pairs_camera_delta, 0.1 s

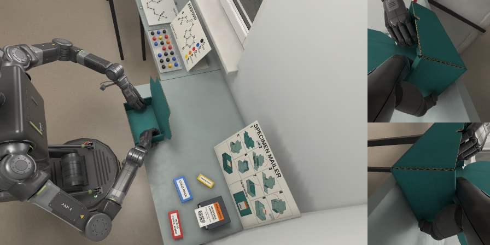R -147 90 1243, 56 10 82, -36 -86 35, 19, tips 15 29 125, 21 64 125, 4 64 125, -13 64 122, -28 66 109. L -248 -95 1320, 36 34 87, -37 -80 47, 9, tips 16 -36 123, 21 -59 124, 4 -62 124, -12 -61 121, -28 -63 109. Base. Camera 1200, 10 -42 -90

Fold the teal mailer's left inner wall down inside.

R: position x=-1 y=+5 z=+7 rotation rx=-0.2 ry=+1.1 rz=-0.4 grip=-1 thumb thumb_x=+0 thumb_y=+0 thumb_z=+0 index index_x=+0 index_y=+0 index_z=+0 middle middle_x=+0 middle_y=-1 middle_z=-1 ring ring_x=+0 ring_y=+0 ring_z=+0 little little_x=+0 little_y=+0 little_z=+0 | L: position x=+11 y=-5 z=-3 rotation rx=+7.2 ry=+7.2 rz=-3.8 grip=+3 thumb thumb_x=+0 thumb_y=+0 thumb_z=+0 index index_x=+0 index_y=-4 index_z=+1 middle middle_x=+0 middle_y=-3 middle_z=+1 ring ring_x=+0 ring_y=+1 ring_z=-1 little little_x=+0 little_y=+1 little_z=+0 | base forward=+0 left=+0 turn_left=+0.0
